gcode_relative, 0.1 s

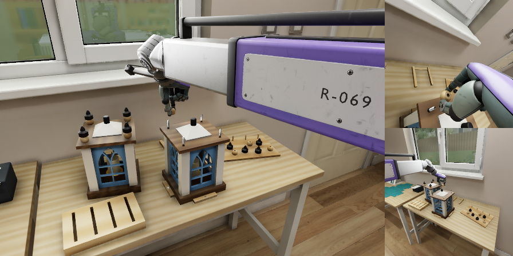R 787 88 252, 4 -3 -100, 75 -66 5, 1, tips 15 32 122, 15 64 123, 7 32 70, -8 29 64, -17 31 56. Base. Camera 88 312 550, 82 -35 -44, -39 -92 1

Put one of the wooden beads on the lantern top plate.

G91 G1 X-2.6 Y3.2 Z-3.5 A0.0 B0.1 C-0.2 S0.0
